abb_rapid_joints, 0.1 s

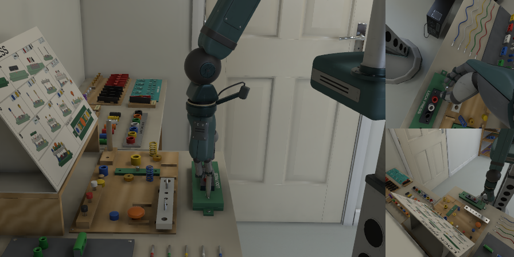R joints -89 50 102 28 -59, 93 454 108, 51 -32 -80, -67 43 -60, 23, tips 15 28 124, 24 66 126, 6 66 126. Torso joints 770. Base. Camera -768 759 558, 89 -27 -37, -28 -96 3
MoveAbsJ [-88.5,50.0,101.7,28.2,-59.1], vmax, fine, tool0;
g_MoveTo 23.1;
Set_thumb [15.0,27.7,124.2];
Set_index [24.0,65.8,125.7];
Set_middle [6.4,65.6,125.6];
Set_torso [770.5];
Set_base [0.0,0.0,0.0];

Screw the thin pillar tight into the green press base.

MoveAbsJ [-89.9,48.7,105.0,26.2,-86.1], vmax, fine, tool0;
Set_thumb [15.2,27.1,124.3];
Set_index [24.0,66.1,125.8];
Set_middle [6.4,65.5,125.6];
